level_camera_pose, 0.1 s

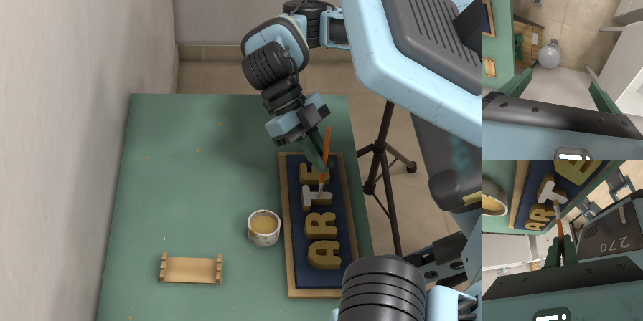R 168 887 815, 52 69 -50, 70 -1 71, 9. L 124 686 275, 0 100 0, 2 0 -100, 110. Base. Camera 1016, 1 73 68, 100 -2 0
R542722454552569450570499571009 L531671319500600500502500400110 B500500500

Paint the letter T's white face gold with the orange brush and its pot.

R543722455552569450570500571000
